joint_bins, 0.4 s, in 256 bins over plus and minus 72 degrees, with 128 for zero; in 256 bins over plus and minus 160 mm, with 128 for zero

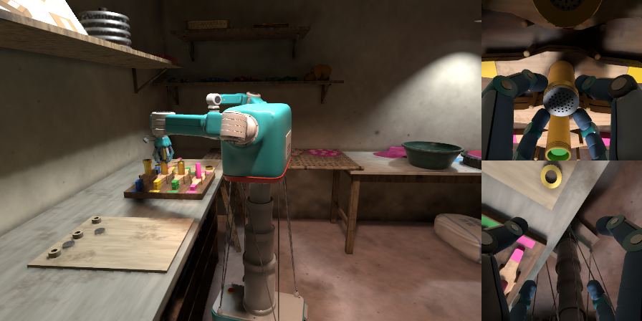R joints 75 88 -59 129 -75 91 63, 344 -328 231, 0 -1 -100, -100 7 0, 87, tips 0 -50 123, 51 0 123, 0 50 123, -50 0 123. L joints 93 12 -76 56 -89 88 30, 515 -23 146, 0 1 -100, 85 -53 0, 39, tips 0 26 122, 27 0 122, 0 -27 122, -26 0 122. Torso joints 474. Base. Camera -246 1202 499, 26 -93 -25, -96 -27 -1

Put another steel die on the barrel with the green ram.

128 128 128 128 128 128 128 176 128 128 128 128 128 128 128 128 128 128 128 128 130 130 129 129 130 130 128 91 128 129 128 128 128 128 128 127 128 127 128 128 128 128 128 128
